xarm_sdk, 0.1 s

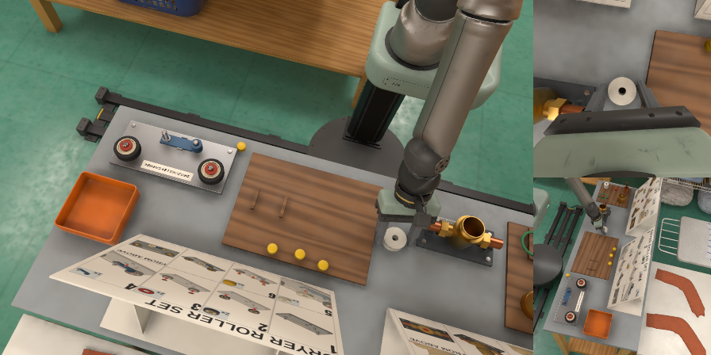R 553 42 15, 40 10 -91, 26 -97 1, 55. Camera 887 -168 843, -42 -10 -90, -30 95 3
arm.set_servo_cartesian([553.0, 41.5, 15.3, 179.6, -24.7, 15.1])
arm.set_gripper_position(424)

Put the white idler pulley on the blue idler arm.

arm.set_servo_cartesian([553.1, 41.6, 15.4, 179.6, -24.7, 15.1])
arm.set_gripper_position(254)
